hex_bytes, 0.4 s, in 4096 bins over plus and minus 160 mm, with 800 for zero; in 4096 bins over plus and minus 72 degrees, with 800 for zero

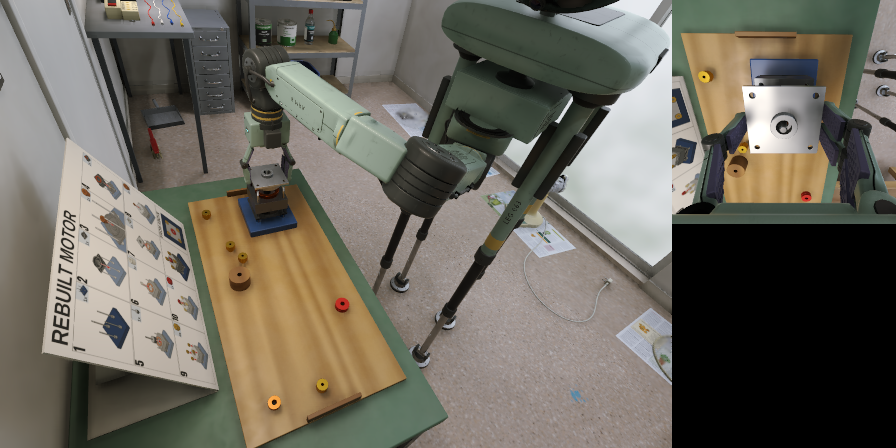R -93 502 660, 0 100 0, 91 0 42, 79. Base. Camera 646, 10 69 71, 99 -14 0

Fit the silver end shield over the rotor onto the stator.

80180288480080080069D800800800
